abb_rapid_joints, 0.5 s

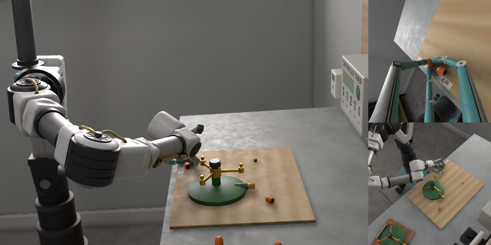R joints 88 63 -105 123 -77 29 -34, 429 7 24, 15 75 -64, -13 -63 -77, 14, tips 0 -11 199, 15 7 199, -11 5 199. Torso joints 304. Base. Camera 451 -1544 718, -1 94 -35, 100 -2 -8
MoveAbsJ [88.5,62.5,-104.7,122.7,-77.1,28.7,-34.1], vmax, fine, tool0;
g_MoveTo 13.5;
Set_thumb [0.0,-11.5,198.6];
Set_index [14.8,6.8,198.8];
Set_middle [-10.7,4.8,199.3];
Set_torso [304.4];
Set_base [0.0,0.0,0.0];

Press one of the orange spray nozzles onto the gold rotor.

MoveAbsJ [89.6,62.5,-104.6,123.2,-77.8,29.6,-32.7], vmax, fine, tool0;
g_MoveTo 0.0;
Set_thumb [0.0,-1.2,195.5];
Set_index [-2.5,-0.5,193.3];
Set_middle [6.6,-2.3,193.4];
Set_base [0.0,0.1,0.0];
